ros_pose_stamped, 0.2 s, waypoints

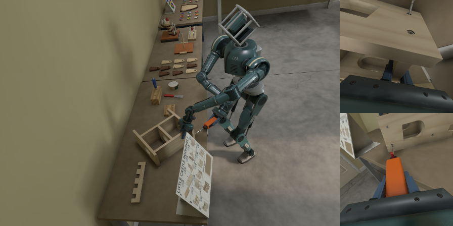R 410 176 34, 88 18 -44, 21 -98 0, 42. L 686 236 105, 49 10 -87, -21 98 0, 18. Base. Camera 1013 1298 1386, -19 -71 -68, -90 40 -17
right_pose: {position: {x: 0.4095, y: 0.1765, z: 0.0344}, orientation: {x: -0.843, y: -0.089, z: -0.527, w: 0.054}}
right_gripper: {position: 0.0419}
left_pose: {position: {x: 0.6861, y: 0.2360, z: 0.1053}, orientation: {x: -0.102, y: 0.961, z: 0.027, w: 0.257}}
left_gripper: {position: 0.0179}
base: {forward: 0.0000, left: 0.0000, turn_left: 0.000}

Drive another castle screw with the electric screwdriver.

right_pose: {position: {x: 0.4140, y: 0.1767, z: 0.0344}, orientation: {x: -0.842, y: -0.089, z: -0.529, w: 0.055}}
right_gripper: {position: 0.0322}
left_pose: {position: {x: 0.6865, y: 0.2362, z: 0.1054}, orientation: {x: -0.104, y: 0.960, z: 0.023, w: 0.260}}
left_gripper: {position: 0.0012}
base: {forward: 0.0000, left: -0.0003, turn_left: 0.001}
